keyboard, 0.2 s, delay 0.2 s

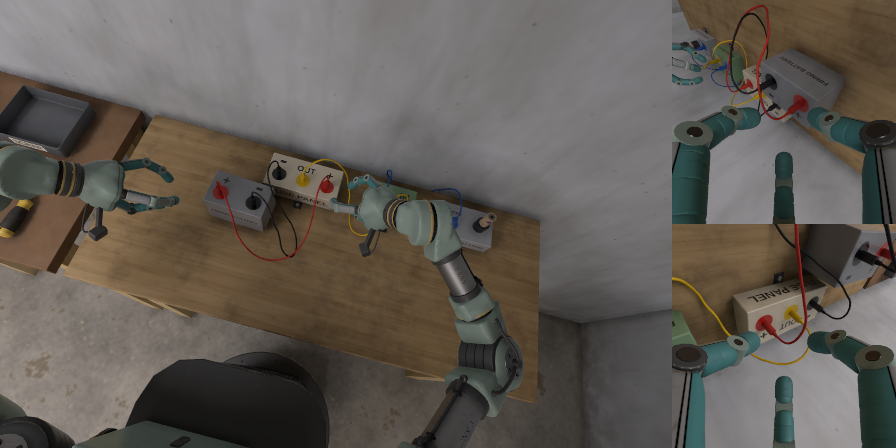R 110 725 360, -50 70 50, -52 -71 48, 49, tips 0 -33 146, 28 16 147, -28 16 147. L -274 689 334, 72 67 21, -58 73 -36, 49, tips 0 32 147, 28 -16 147, -28 -16 147. Base. Camera 898, 11 92 38, 99 -11 0

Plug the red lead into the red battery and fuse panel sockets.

R> a2 r10 s17 L> a7 r10 s17 x1
